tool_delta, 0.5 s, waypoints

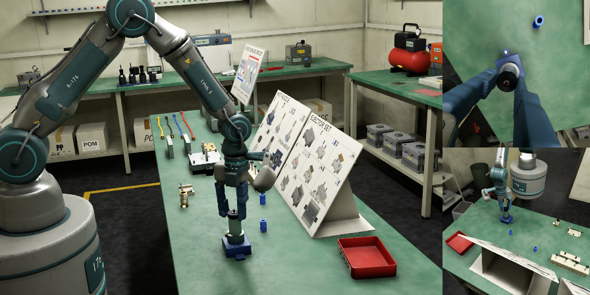R 10 570 1189, 0 100 0, 91 0 -42, 35. Base. Camera 684, -2 30 95, 100 7 0

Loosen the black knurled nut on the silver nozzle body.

R517489499501501367485 B500500500
